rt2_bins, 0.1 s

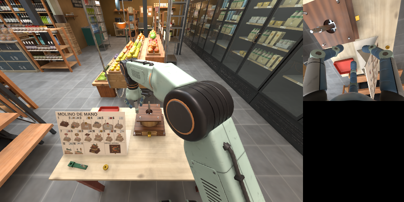R 497 303 280, 0 0 -100, -71 70 0, 52, tips 0 -37 147, 28 17 146, -28 16 146. Base. Head 0 41. Camera 60 210 717, 75 0 -66, 0 -100 0

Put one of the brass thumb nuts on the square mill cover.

0 115 138 134 128 128 131 213 128 131 128 128 128 128 128 128 128 128 128 128 128 128
